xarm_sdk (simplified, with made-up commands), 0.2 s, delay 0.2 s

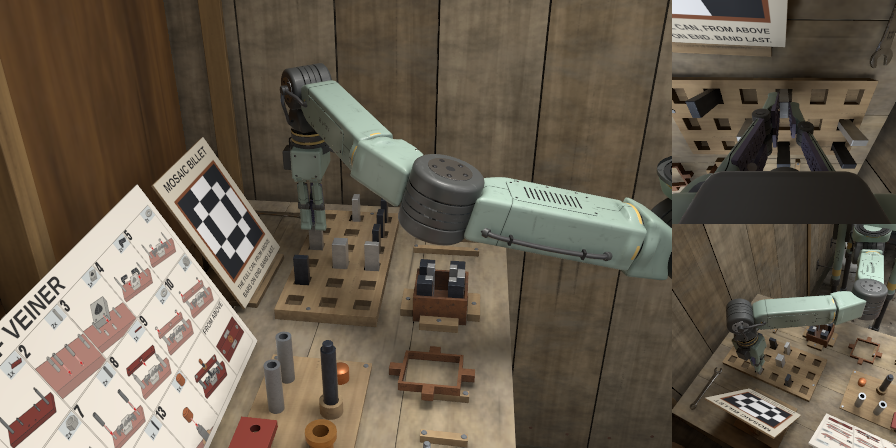R 803 -197 80, 0 0 -100, -1 -100 0, 11. Base. Camera 541 889 675, 18 -86 -48, -98 -18 -4
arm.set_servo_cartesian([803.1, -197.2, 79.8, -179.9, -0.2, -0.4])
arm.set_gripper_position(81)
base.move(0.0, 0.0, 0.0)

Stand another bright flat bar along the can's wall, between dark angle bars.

arm.set_servo_cartesian([799.9, -194.8, 119.9, -179.9, -0.2, -0.4])
arm.set_gripper_position(1)
base.move(-0.1, 0.1, 0.0)
